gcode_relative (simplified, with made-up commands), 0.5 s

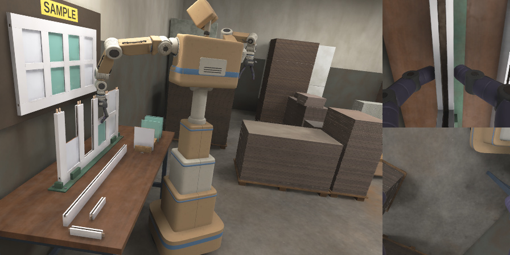R 171 -496 1294, 0 0 -100, 0 100 0, 126, tips 0 -74 146, 0 74 147. L 164 633 950, 2 3 -100, -48 -88 -4, 17, tips 0 16 145, 0 -17 146. Base. Camera -1446 781 1453, 85 -43 -30, -42 -90 11

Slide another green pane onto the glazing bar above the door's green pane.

T1 G91 G1 X0.0 Y0.3 Z0.1
T2 G91 G1 X-0.3 Y-0.4 Z6.0 A0.0 B0.0 C0.0 S26.1
T2 M100 (thumb) 0.0 3.8 1.1
T2 M100 (index) 0.0 -2.7 1.2
